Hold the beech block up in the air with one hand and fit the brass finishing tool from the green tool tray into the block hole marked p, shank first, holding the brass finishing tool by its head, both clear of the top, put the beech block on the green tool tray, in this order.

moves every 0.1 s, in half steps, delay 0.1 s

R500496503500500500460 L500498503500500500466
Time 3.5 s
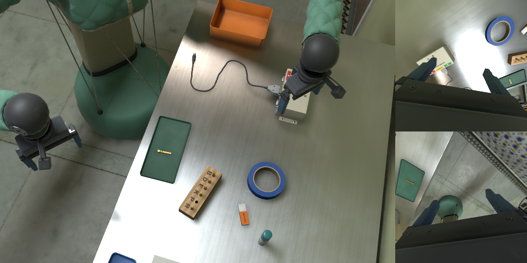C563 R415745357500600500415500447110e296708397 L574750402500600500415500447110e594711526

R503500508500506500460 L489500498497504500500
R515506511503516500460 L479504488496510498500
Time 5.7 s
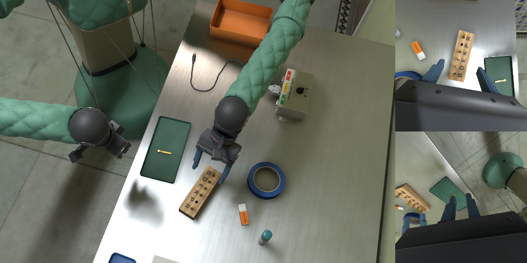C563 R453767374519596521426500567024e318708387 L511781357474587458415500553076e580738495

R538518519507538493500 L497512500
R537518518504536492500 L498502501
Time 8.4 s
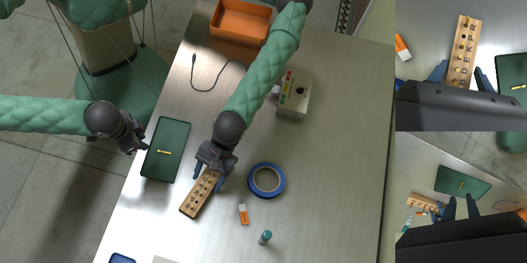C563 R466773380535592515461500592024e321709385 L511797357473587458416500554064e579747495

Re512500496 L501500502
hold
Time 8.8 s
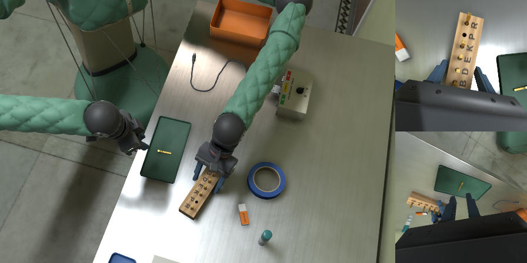C563 R466773380535592515461500592024e321708385 L511798357473587458416500554064e579746495

hold
hold
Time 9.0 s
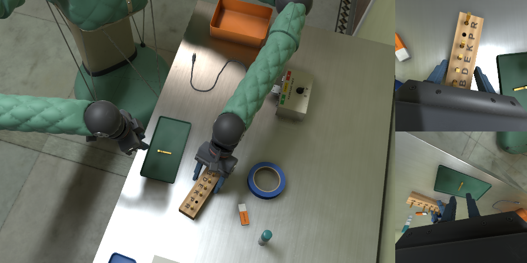C563 R466774380535592515461500592024e321708385 L511798357474587458416500554051e579746495

hold
hold
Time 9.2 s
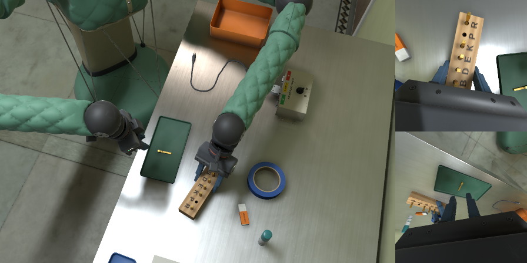C563 R466774380535592515461500592024e321708385 L511798357474587458416500554052e579746495

R509504506502510499500 L501484502
R519510509502518496500 L501470502
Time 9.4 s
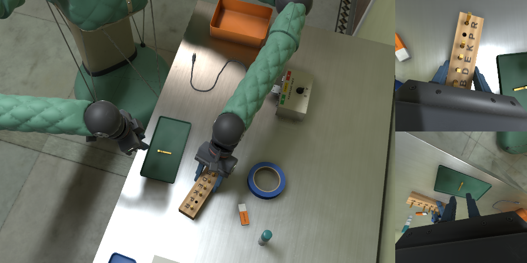C563 R466774380535592515462500593024e321708385 L511798357474587458416500554052e579746495

R527518513501526494500 L500448503
R529524516500532493500 L501432504
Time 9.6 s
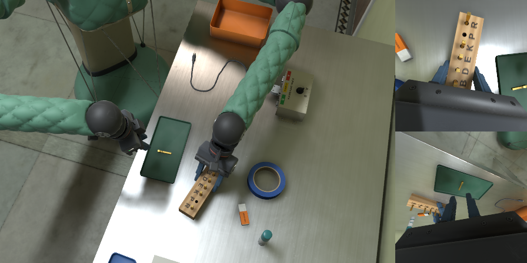C563 R468775381538592513469500595024e323709385 L511795357474587458416500554052e579744495

R529528516501534492500 L501418504
R525530514501534492500 L501420504e493470490
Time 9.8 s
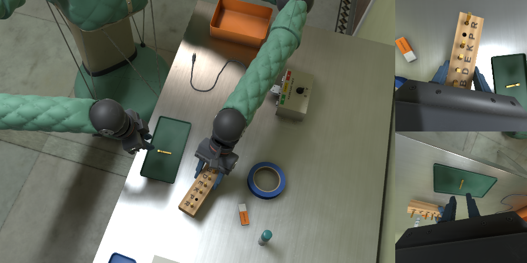C563 R471779382541591508481500598024e324709384 L511788357474587458416500554052e580741495

R523536511500536493500 L500428503e493472487
R521536512500534493500 L500438503e495476489
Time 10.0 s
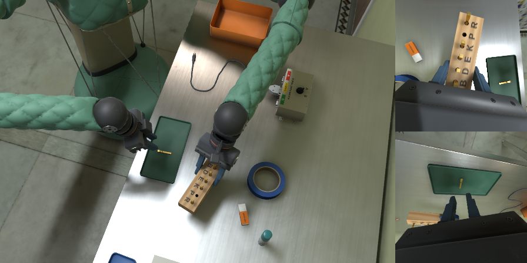C563 R474782383545589503493500600024e326708383 L511780357474587458416500554052e580736495

R514540509500532493500e521518492 L498464504
R511528505497528492500e521506492 L500466503
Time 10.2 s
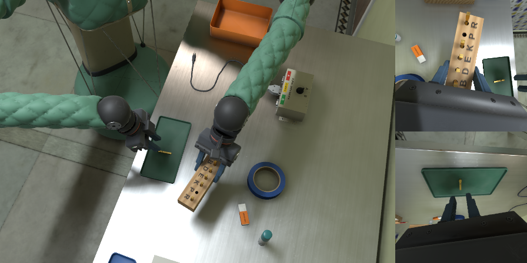C563 R476787384547588498505499600024e327710383 L511776357474587458416500554052e579735495

R504524505498520494500e517508493 L500482503
R502522506500514497500
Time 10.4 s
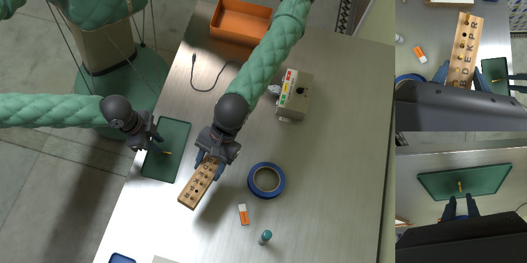C563 R477790384548587492515500599024e328710383 L511773357474587458416500554052e580733495

R502518503499508498500
R502516503
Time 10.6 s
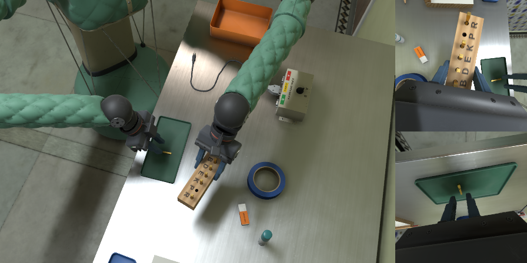C563 R477792385549587491519500598024e328711382 L511773357474587458416500554052e579733494

R500508503
R500500503
